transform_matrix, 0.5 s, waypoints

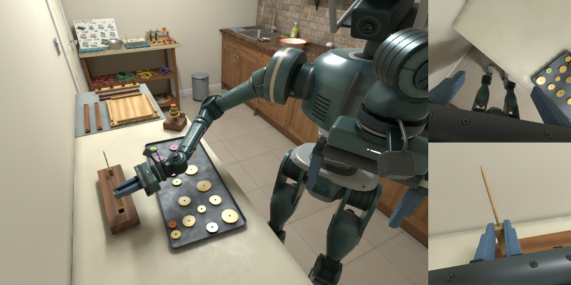R 562 -495 123, 91 -39 -17, -39 -92 0, 15. L 474 81 403, 0 0 -100, 0 -100 0, 110. Base. Camera 807 68 690, -65 -49 -57, -60 80 0
right matrix: 0.154 -0.391 0.907 0.562 -0.066 -0.920 -0.386 -0.495 0.986 -0.001 -0.168 0.123; gripper: 0.015
left matrix: 1.000 0.002 0.001 0.474 0.002 -1.000 0.000 0.081 0.001 0.000 -1.000 0.403; gripper: 0.110
base: 0.000 0.000 0.000

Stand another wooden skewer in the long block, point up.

right matrix: 0.135 -0.413 0.901 0.563 -0.063 -0.911 -0.408 -0.495 0.989 -0.001 -0.149 0.113; gripper: 0.000
left matrix: 1.000 0.002 0.000 0.474 0.002 -1.000 -0.001 0.081 0.000 0.001 -1.000 0.403
